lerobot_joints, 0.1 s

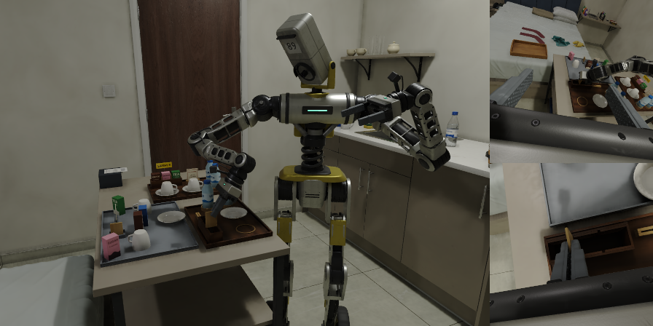R joints 30 60 -53 119 -155 100 110, 396 -364 99, 28 -50 -82, -87 -49 -1, 3. L joints 48 37 -15 117 -81 73 -13, 426 84 446, 24 -93 -29, -96 -27 7, 110. Torso joints 476. Base. Camera 1488 -104 587, -96 -13 -26, -13 99 -1
{"right_j1.pos": 29.8, "right_j2.pos": 59.8, "right_j3.pos": -53.0, "right_j4.pos": 119.3, "right_j5.pos": -154.7, "right_j6.pos": 99.7, "right_j7.pos": 109.7, "right_grip.pos": 2, "left_j1.pos": 48.0, "left_j2.pos": 37.5, "left_j3.pos": -14.8, "left_j4.pos": 117.0, "left_j5.pos": -80.8, "left_j6.pos": 73.1, "left_j7.pos": -12.9, "left_grip.pos": 100, "t1.pos": 475.9, "forward.pos": 0.0, "left.pos": 0.0, "turn_left.pos": 0.0}

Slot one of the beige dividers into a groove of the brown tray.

{"right_j1.pos": 29.5, "right_j2.pos": 59.9, "right_j3.pos": -53.2, "right_j4.pos": 119.4, "right_j5.pos": -155.1, "right_j6.pos": 99.4, "right_j7.pos": 110.0, "right_grip.pos": 0, "left_j1.pos": 48.0, "left_j2.pos": 37.5, "left_j3.pos": -14.8, "left_j4.pos": 117.0, "left_j5.pos": -80.8, "left_j6.pos": 73.1, "left_j7.pos": -12.8, "left_grip.pos": 100, "t1.pos": 475.9, "forward.pos": 0.0, "left.pos": 0.0, "turn_left.pos": 0.0}
